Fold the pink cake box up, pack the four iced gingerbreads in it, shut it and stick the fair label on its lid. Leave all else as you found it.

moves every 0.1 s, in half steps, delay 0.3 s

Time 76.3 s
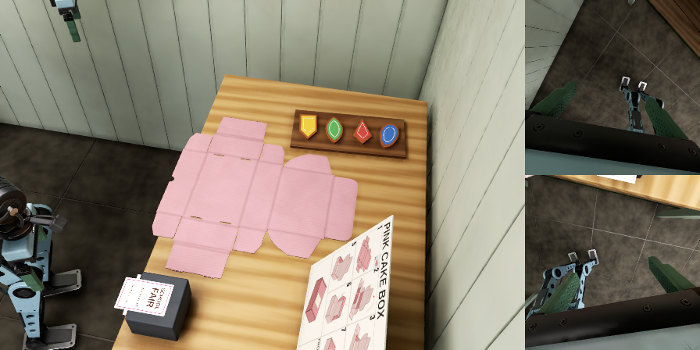C549 R383725393500600499521500402110e331661338 L364711583500600500520500402110e297666623

hold
B503501497
B511504491
B522508481
B533512472
B543515464
B551517458
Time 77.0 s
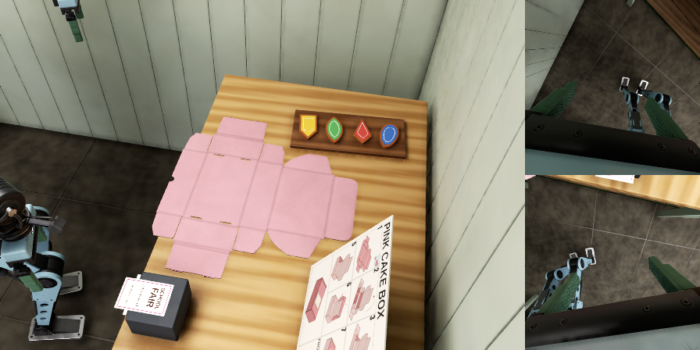C549 R384724393500600500519500402110e331661338 L368711583501600500518500402110e300666623

B556519453
B559520450
B561520448
B560519449
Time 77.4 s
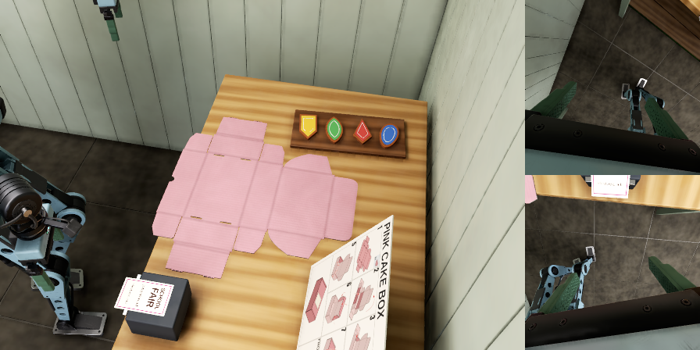C549 R392724393500600500507500400110e332661344 L398711584500600500507500400110e332666631

B558519451
B553517456
B546515461
B537513468
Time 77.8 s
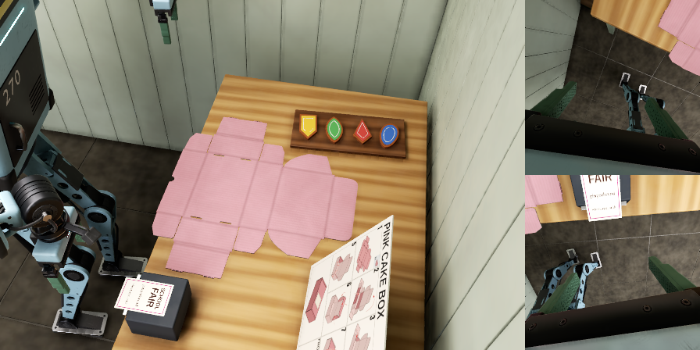C549 R402724392500600500492500400110e335661353 L439712579500600499491499400110e380666636

B527510477
B516506486
hold
hold
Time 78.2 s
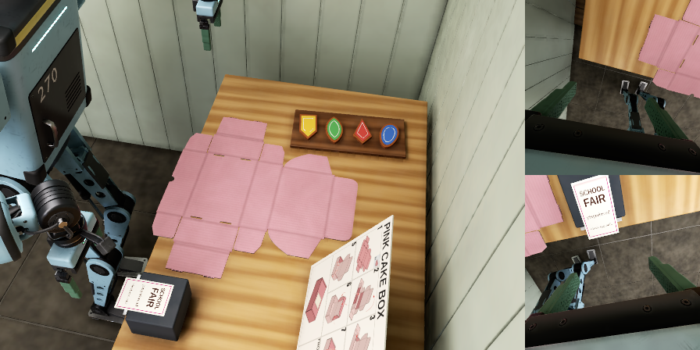C549 R410725389499600500480500402110e339661358 L467712572500600500480500402110e417666634

hold
hold
hold
hold
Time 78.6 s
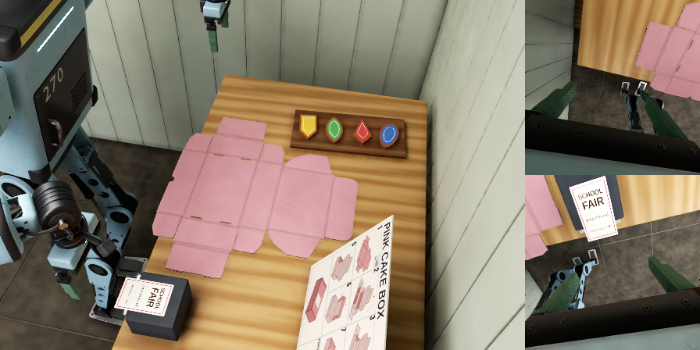C549 R410725389499600500479500402110e340661360 L470712570500600500478500402110e425666633

hold
hold
R500502500e500506500 L500502500
R500516500500500502500e500548502 L500518500500500502500e506522500
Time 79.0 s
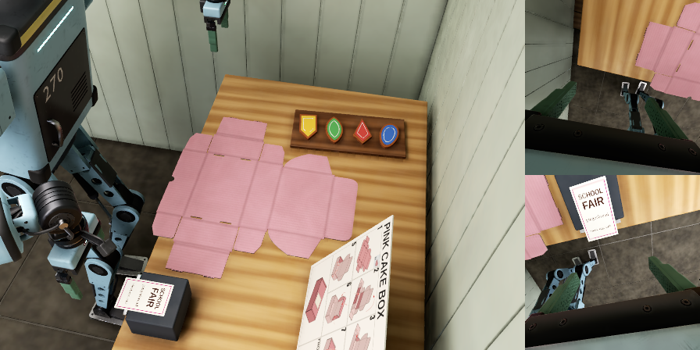C549 R410725389499600500479500402110e339661360 L470712570500600500478500402110e424666633

R498534502500500504500e500596504 L500536500500500504500e510548499
R498550502500500504500e501618508 L498550500502500504500e512566501
R500552500e499606510 L500552500e510566501
R498548498e497590508 L500548500e508560503
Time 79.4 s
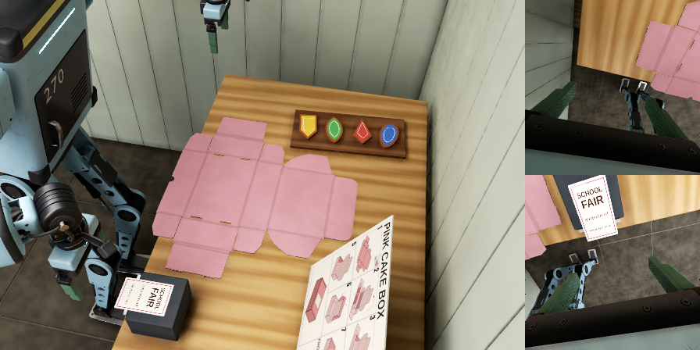C549 R410727389498600500479499402110e339665360 L470715570499600500478499402110e425668633

R500542500e499582508 L500540500e506558504
R500536500e500570506 L500532500e506552502
R502534500e500560506 L500532500500500498500e506550502
R500532500500500498500e500556504 L502532500e504548502
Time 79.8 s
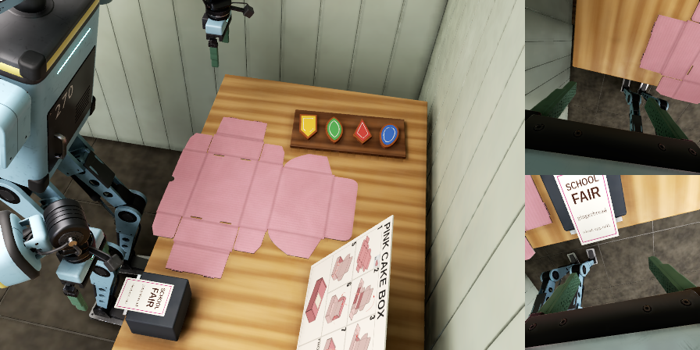C549 R409739389497600500479499402110e339688362 L470726571498600500479500402110e427682634

R502532500e500558504 L500530500500500498500e506550502
R502526500e504558504 L500522500e508552499
R502512498500500498500e504540502 L502510498500500498500e506540498
Re500516502 Le504518498
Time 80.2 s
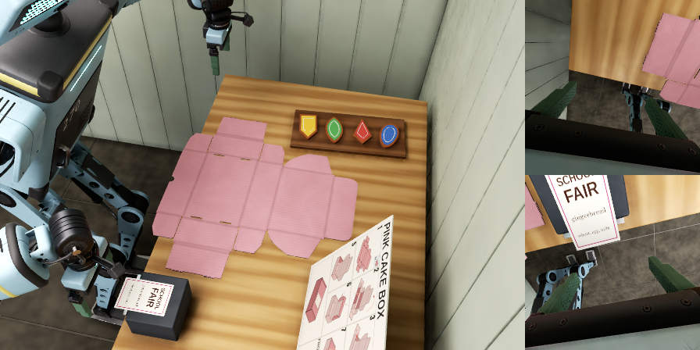C549 R410746389498600500479500402110e339702363 L470733571499600500479500402110e428693634

R500500500
hold
hold
R500498502500500500460 L498502500500500500460
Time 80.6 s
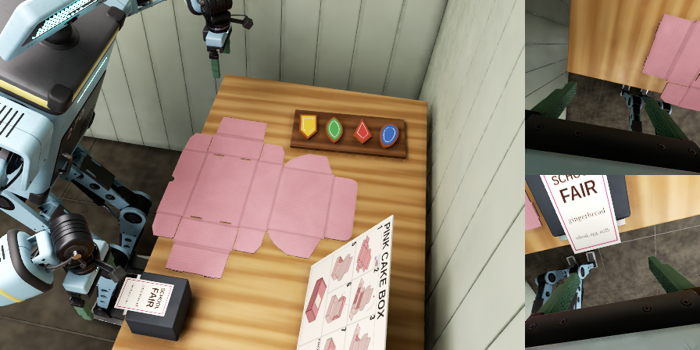C549 R410748389500600500479500402110e340711364 L470735570500600500479500402110e430701634

R501480508500500500460e505474490 L498502500500500500460
R503456516500500500460e515450481 L500500500500500500460
R508434525500500500460 L502500500500500500460
R510418529500500500460 L500502500500500500460
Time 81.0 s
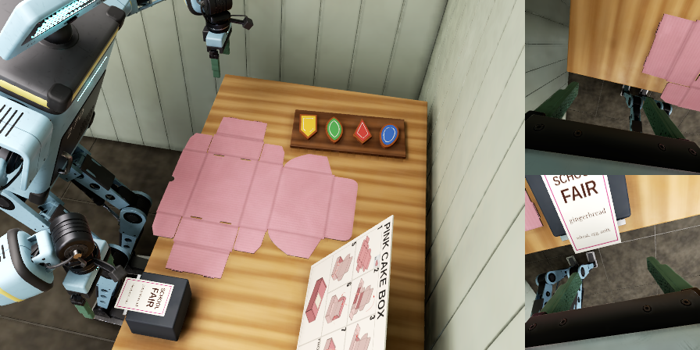C549 R410747389499600500479500402098e340711363 L470735570500600500479500402096e429701634

R508416529500500500460 L500502502500500500470
R506422528500500500460
R506438524502500500467 L500500500
R505454518
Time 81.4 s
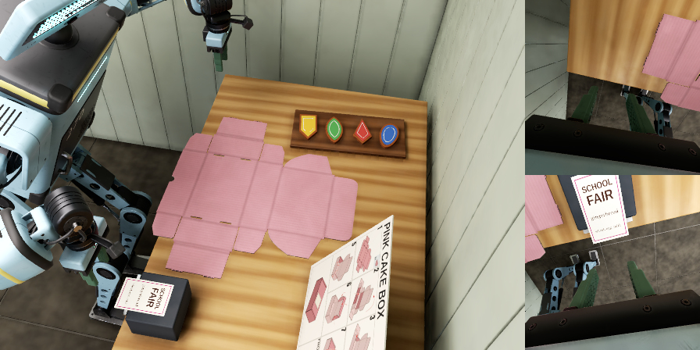C549 R411735394500600499479499402048e345698359 L470735570500600500479500402046e430701634

R503476508
R500492502
hold
hold
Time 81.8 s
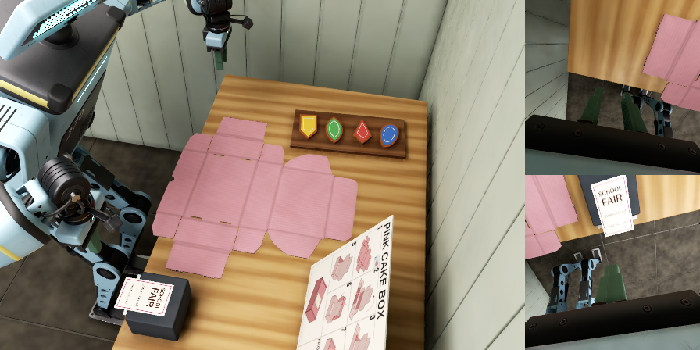C549 R413720399500600500479500402000e350684357 L470735570500600500479500402030e429701634

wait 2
R502502500502502500500
R504504498504504500500
R506504498504504500500
R506504498506506498500
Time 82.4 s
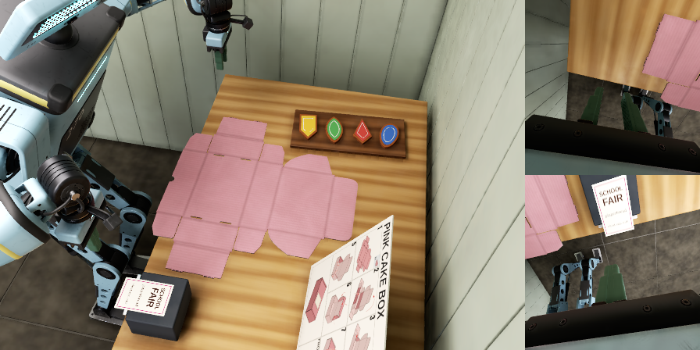C549 R413719399500600500479500402000e351683357 L470735570500600500479500402030e429701634

R508506497508508497500
R512508497510510497500e498528500 Le500500500
R514510497512510499500e500532500
R516512499514510497500e500536502
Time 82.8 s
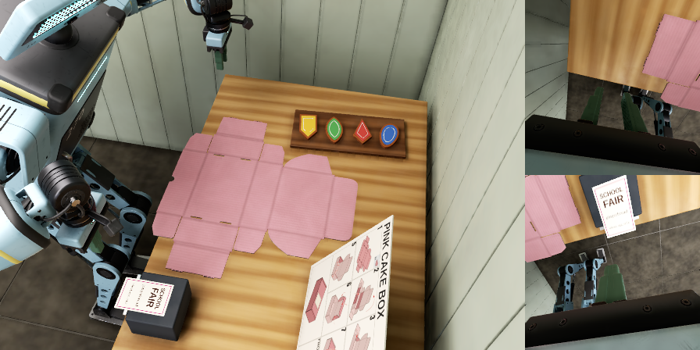C549 R414720399501600503475504403000e350685357 L470735570500600500479500402030e429701634

R518514503516512497500e504536504
R522516504518512499500e510542503
R527514506518510499500e514544503
R531516512518508497500e523546506
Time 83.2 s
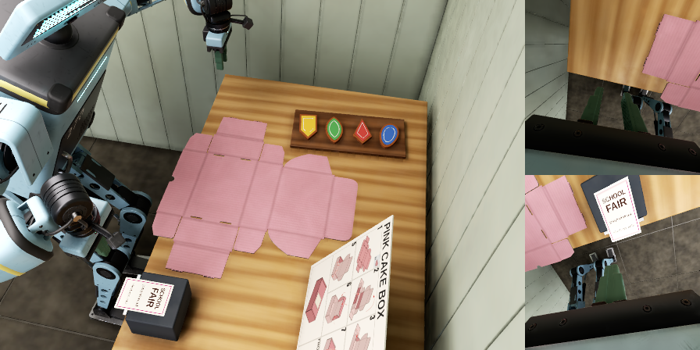C549 R417723398503599514467514407000e350691357 L470735570500600500479500402030e429701634

R535516515518508497500e525546506
R540518519520508499500e531544508
R544516525520506501500e539544509
R548514528518502501500
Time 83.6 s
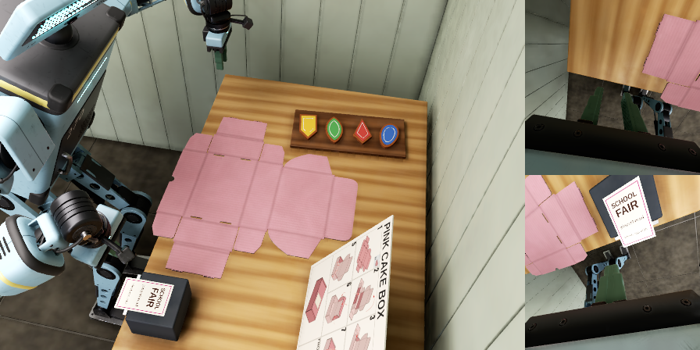C549 R422725400506597525461525411000e353701358 L470735570500600500479500402030e429701634

R551514532516500499500
R553512534514498499500e555530512
R555508536512496501500e561520512
R557506536508494501500e567512513
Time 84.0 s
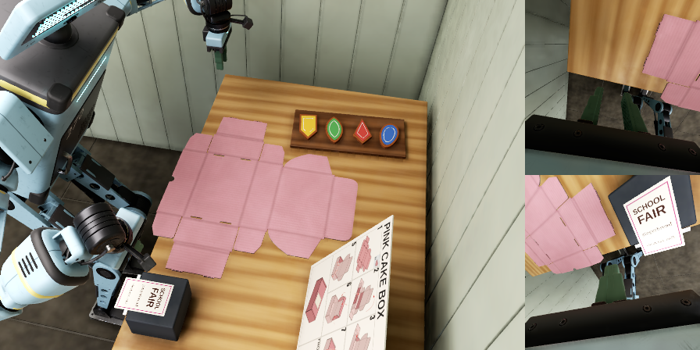C549 R432729405507592539458538418000e362710360 L470735570500600500479500402030e429701634

R557506534504492500500e567506515
R557504534500490500500e567498515
R555502532498490500500e567488515
R554500530496490500500e565482517
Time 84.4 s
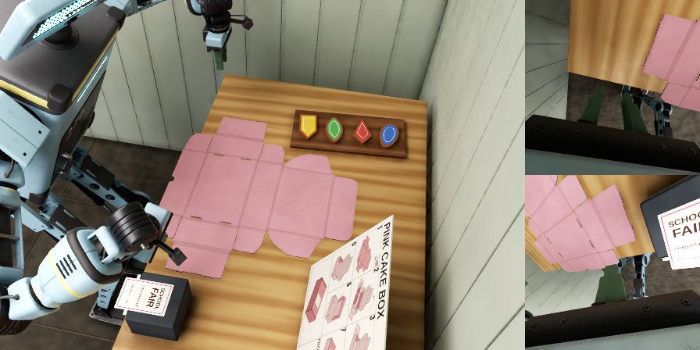C549 R445731414504588547460545420000e376715363 L470735570500600500479500402030e430701634

R552498526492490501500e565476517
R552496524488490501500e563468517
R548494523486490501500e560466520
R548490519486492499500e556460520
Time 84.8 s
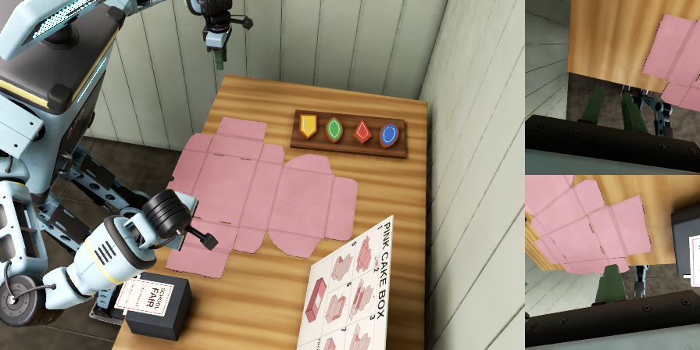C549 R457732421500589546467543416000e391713367 L470735570500600500479500402030e430701634

R545492515484492499500e549458518
R541490511482492497500e546456519
R539486507482494497500e542454519
R536484503482496497500e538452519
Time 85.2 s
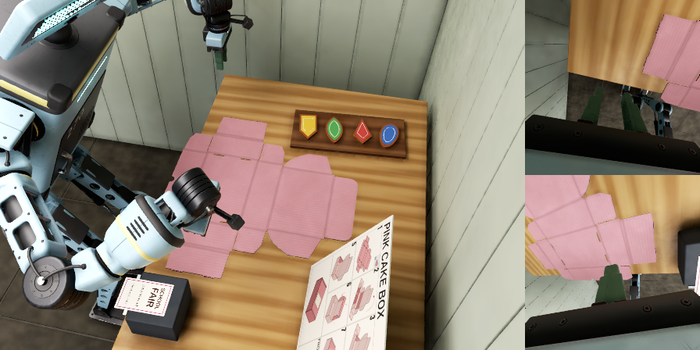C549 R468730425496593536472534410000e404706371 L470735570500600500479500402030e429701634

R534484499480496497500e532456520
R532482498482498497500e530454520
R528484494482498497500e521458516
R523484492484498497500e517464515
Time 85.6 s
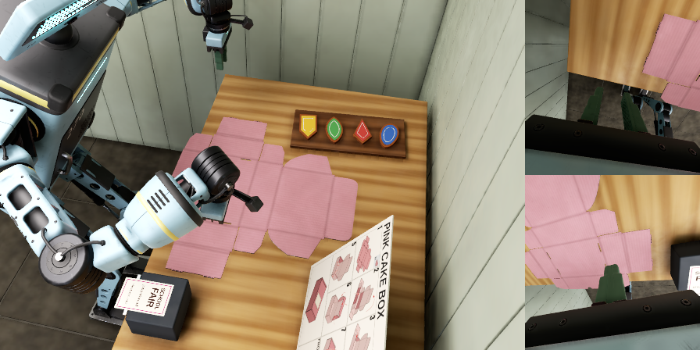C549 R476727426496597522477521405000e414696376 L470735570500600500479500402030e430701634

R521482492486500497500e513464513
R519484493486500497500e513468513
R516486493488500497500e509474509
R512490493492500499500e507480508
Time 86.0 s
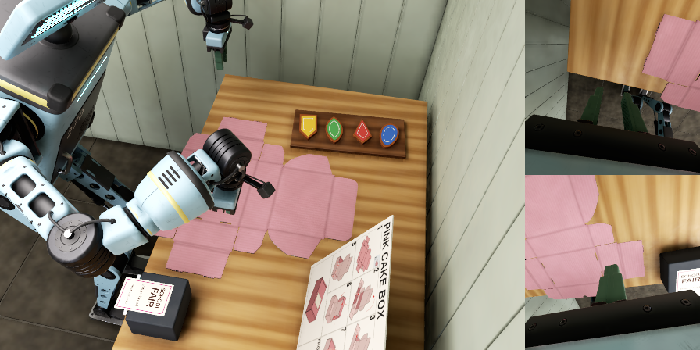C549 R482724425498600509479509403000e419687380 L470735570500600500479500402030e429701634

R510490493494500498500
R506494496
hold
hold
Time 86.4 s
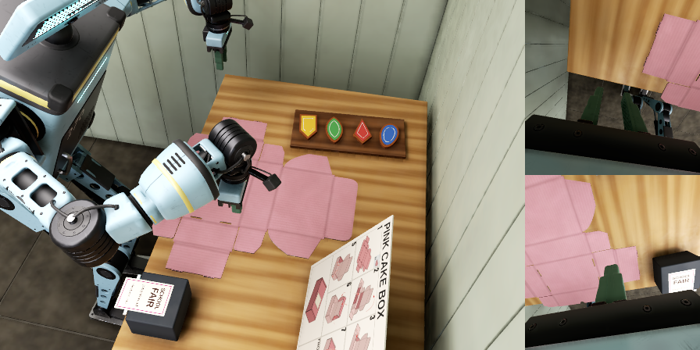C549 R486721423499600501479501402000e422681382 L470735570500600500479500402030e430701634

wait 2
L500500496498500500500
L499502488494500502500
L499502482492498503500
L500502474488496501500e502498498
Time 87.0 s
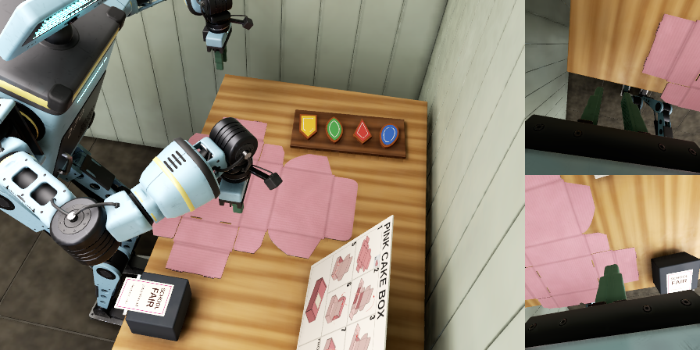C549 R486721423500600500479500402000e422680383 L470735570500600500479500402030e430701634

L499502466484494503500e504496498
L497500460482492505500e506498498
L496500452480492505500e508504495
R500498500 L496496446476490506500e508500495
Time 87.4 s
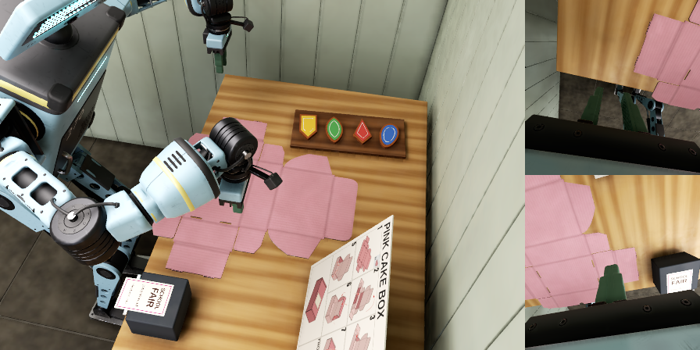C549 R486720423500600500479500402000e422680383 L470736566499600492481492402030e430702633

L496494440473488508500e508500495
L495490434471486510500e510500493
L493486430469484514500e511502491
L492480424467482516500e512500493
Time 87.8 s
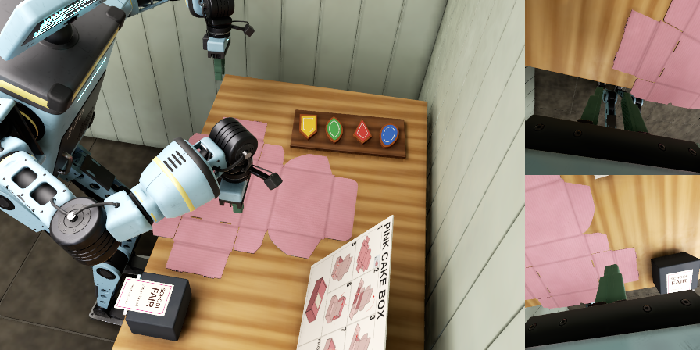C549 R486720423500600500479500402000e422680383 L469735556496598479487478403030e432702632

L492474422465480519500e512498493
L494466420461478521500e513498489
L494462420462478525500e513500491
L496454418462476531500e517498489
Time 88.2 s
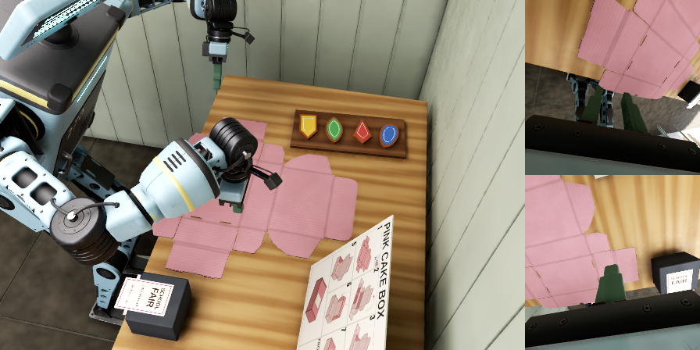C549 R486720423500600500479500402000e422680383 L467731539489588453504454412030e435702630

L500446418460472535500e517496487
L504442421461470537500e515496489
L511438427461470541500e515496489
L517434433461468547500e517496487
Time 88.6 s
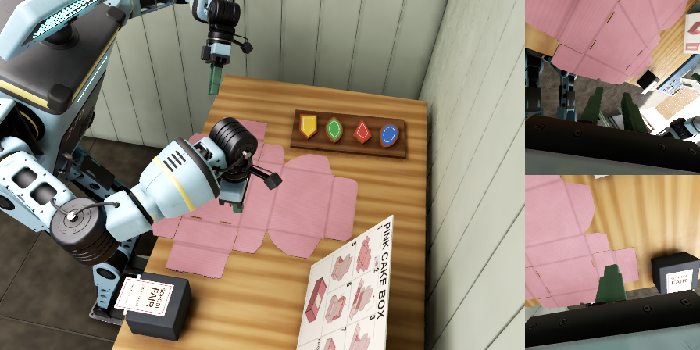C549 R486720423500600500479500402000e422680383 L466722521483568429531435431030e438702628

L525430436462466551500e517492487
L534432441462466553500e519492485
L542432451464464555500e519490485
L553440458466464559500e519492485
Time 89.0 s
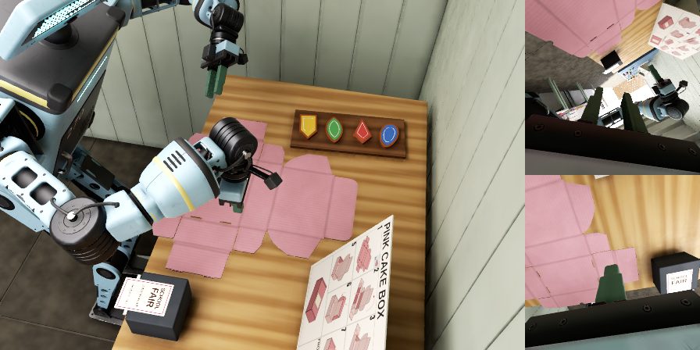C549 R486720423500600500479500402000e422680383 L468710507484543411561434457030e442701624

L562444465466464559500e519490483
L568452473467462563500e519488481
L577462478467462567500e520490478
L585472484465460573500
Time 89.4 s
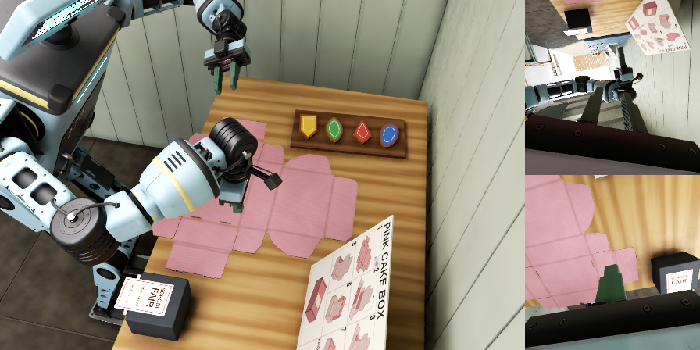C549 R486720423500600500479500402000e422680383 L479694495500510401594466496030e447698621

L587486485462462583500
L585502486461464591500e527498464
L577520482463468595500e529504458
L565536479465472595500
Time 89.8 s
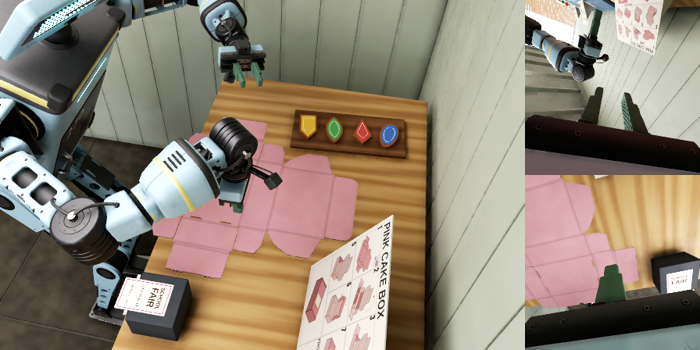C549 R486720423500600500479500402000e422680383 L496687490528493404594521526030e451696616

L551550478467474593500
L543562479471474590500
L535570481474472588500
L529576486478470584500
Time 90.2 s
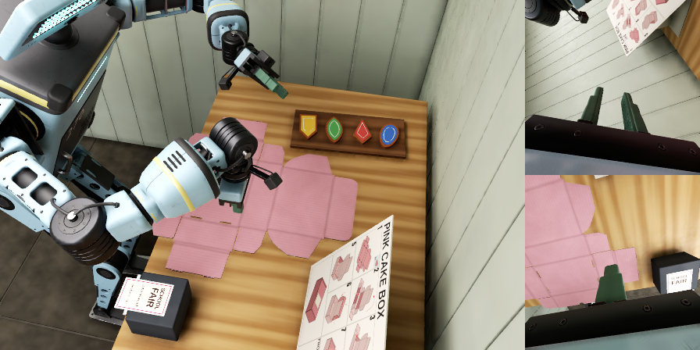C549 R486720423500600500479500402000e422680383 L512692486553497415548583528030e457696608

L523580490482468580500
L518582499488466577500e515500463
L515580507493464573500e516492467
L509576513499464566500e514494467
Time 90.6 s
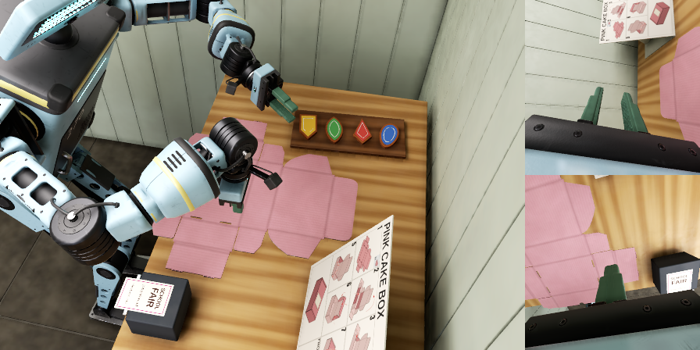C549 R486720423500600500479500402000e422680383 L519708482564522427481597513030e462699598

L499572516503464562500e512498469
L494564521504464558500e510494471
L486560523508468554500
L482550525510470551500
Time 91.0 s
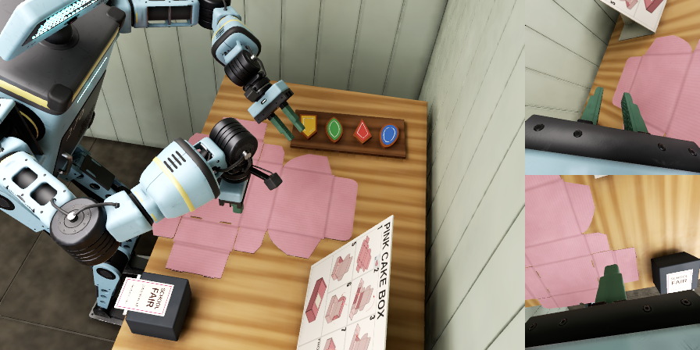C549 R486720423500600500479500402000e422680383 L522725484562554443433574497030e465700591

L476542526512472549500
L472534524513474545500e508488475
L470526524513476541500e508484477
L469518520513480537500e506488479
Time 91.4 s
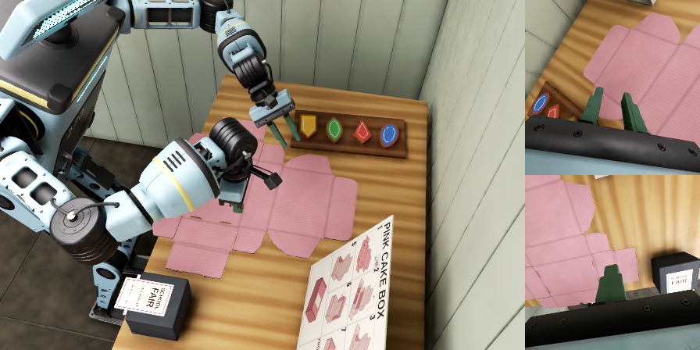C549 R486720423500600500479500402000e422680383 L519737489546579460411542481030e467699585

L467514520512484533500e505492482
L469508516512486531500e505492482
L471504514510486527500e505492484
L473502512510488523500e503494488
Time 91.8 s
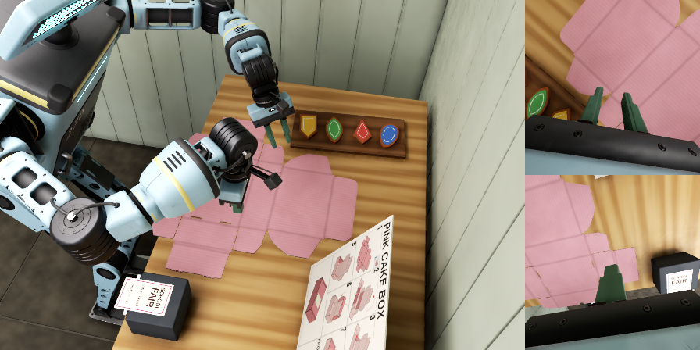C549 R486720423500600500479500402000e422680383 L512743494525593475407516468030e469696580

L475498512508492521500e503494488
L479498510507494518500e501496492
L482498507507494514500e501496492
L486498505505496512500e501496492
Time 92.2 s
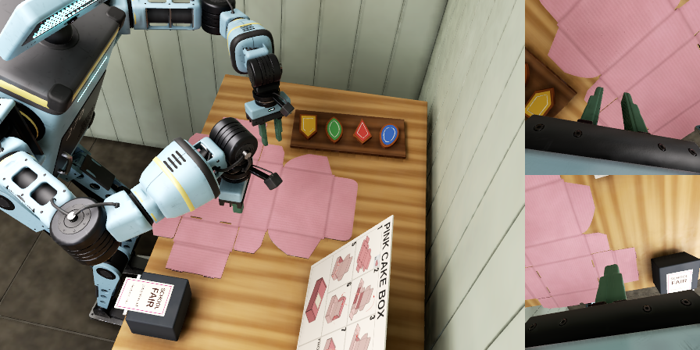C549 R486720423500600500479500402000e422680383 L505743497508598484408501460030e469695577

L492498503503498508500
L496500500500498504500
hold
hold
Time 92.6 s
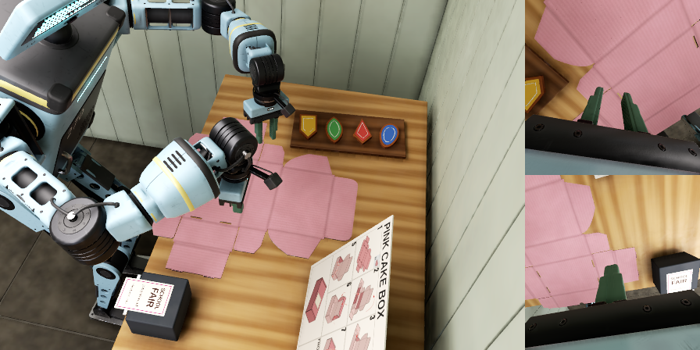C549 R486720423500600501479500402000e422680383 L502743498499599488410493456030e470694576

R500502500 L500500500500502500500
R500520500 L499508492498510498500
R500542498498502500500 L501518480496520496500
R502566496 L500528470494530496500
R504578496 L499534464492536495500
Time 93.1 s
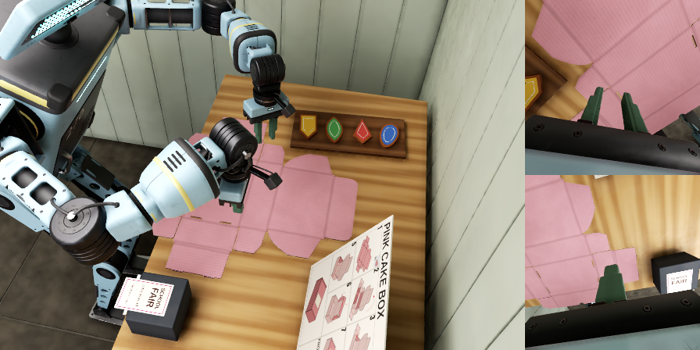C549 R486721423500600501479500402000e422680383 L501743498497599488411492456030e470694576

R502588496 L499538460489542493500
R502592496500500498500e496536496 L497540456489546493500
R500594498 L499540458490544495500
R500586500 L499538462492538495500
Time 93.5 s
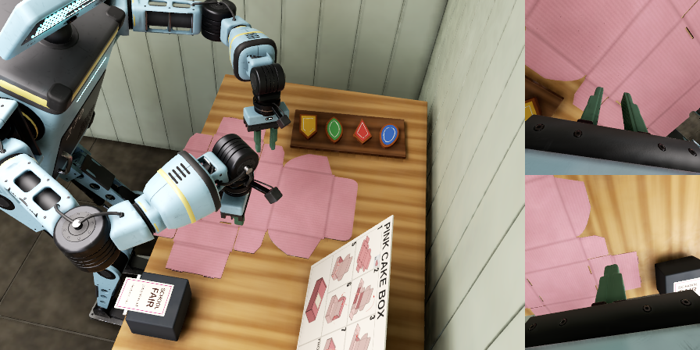C549 R486734423500600500478500402000e421686382 L501748493497599484403494476030e470698572

R502576500 L500536470492530495500
R502564500 L498538478494524496500e497514484
R500550500 L499534486496516498500
R500536498 L499524492498508498500
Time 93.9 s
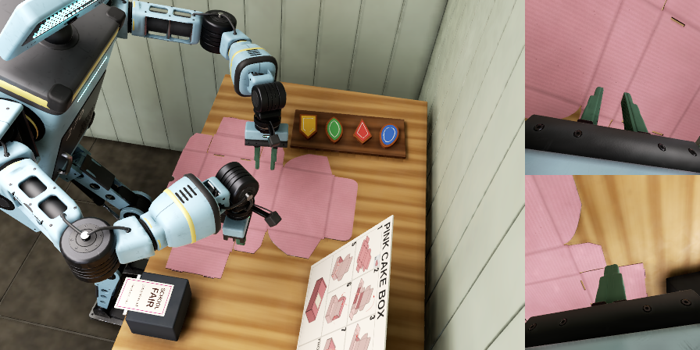C549 R486753422500600500478500402000e421695382 L501757483495597478400497509030e469703566

R500518500 L498514498
hold
hold
hold
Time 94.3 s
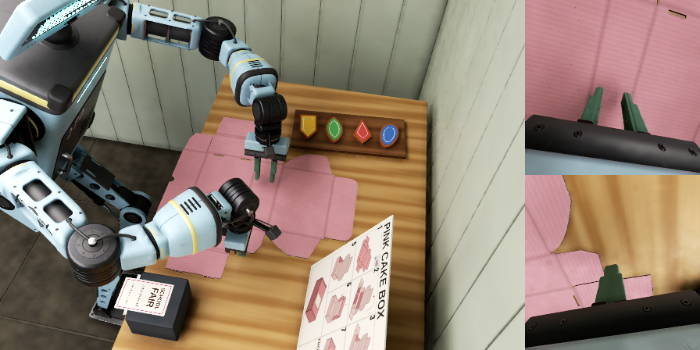C549 R486764422500600500478500402000e421700383 L501764480494597475402499521030e469706563

R500516500 L500512500
R498530500 L500526500
R498532502 L500528502
R498524502 L500520502
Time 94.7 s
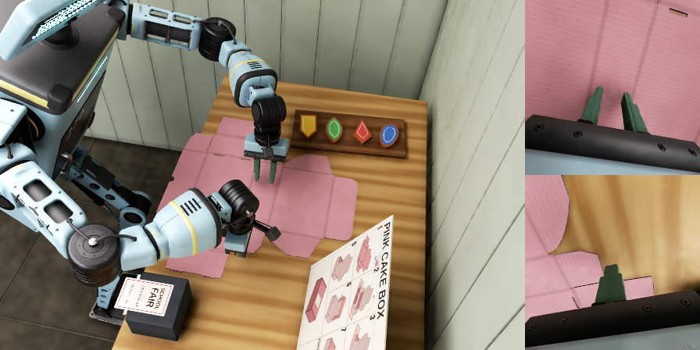C549 R486766422501600500478500402000e421701383 L501765480494597475402500522030e468707563

R498514502e502498502
hold
hold
R503506514 L498518500
